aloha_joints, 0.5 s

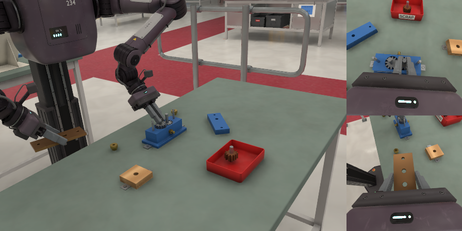R joints 100 83 -122 115 -41 25 -137, 411 -232 138, 11 67 -73, 99 -16 0, 58. L joints 89 27 -123 117 -62 -61 3, 472 115 79, 70 7 -71, 10 -100 0, 11. Torso joints 830. Base. Camera 1230 -542 552, -66 63 -42, 71 70 -6
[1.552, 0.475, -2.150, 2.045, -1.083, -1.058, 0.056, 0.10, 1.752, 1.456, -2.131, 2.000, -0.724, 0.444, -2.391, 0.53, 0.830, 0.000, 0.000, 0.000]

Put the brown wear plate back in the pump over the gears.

[1.539, 0.462, -2.179, 2.018, -1.026, -1.071, 0.025, 0.00, 1.754, 1.459, -2.129, 2.000, -0.726, 0.447, -2.391, 0.43, 0.830, 0.000, 0.000, 0.000]
